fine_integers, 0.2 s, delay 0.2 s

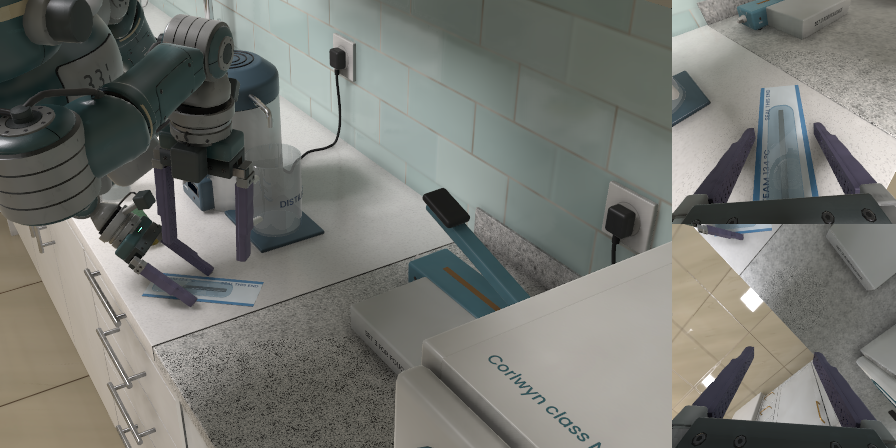R 276 -64 311, -7 2 -100, 100 -6 -7, 80. L 103 246 14, 78 6 -62, 8 -100 0, 79. Camera 634 -807 813, -23 83 -51, 97 26 -2
27649,-6427,31082,-22452,-21042,604,8000,10308,24564,1423,-27999,-1136,-13474,7926

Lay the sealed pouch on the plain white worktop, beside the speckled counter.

27641,-6374,31091,-22446,-21039,596,8000,9909,24880,3796,-28002,-1181,-13387,8000
